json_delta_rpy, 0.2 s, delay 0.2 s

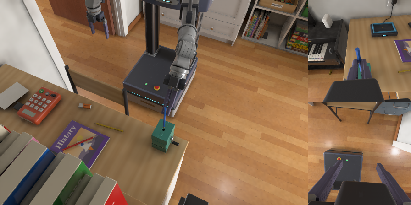R 465 -178 914, 0 0 -100, 0 -100 0, 80. L 819 370 998, 76 4 -65, 5 -100 -1, 7. Camera 1251 530 1729, -51 -25 -82, -43 90 0

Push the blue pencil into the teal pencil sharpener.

{"right": {"position": {"x": 0.0, "y": 0.4, "z": -10.1}}, "left": {"position": {"x": -0.8, "y": 0.0, "z": -11.0}, "grip": 0.00}}
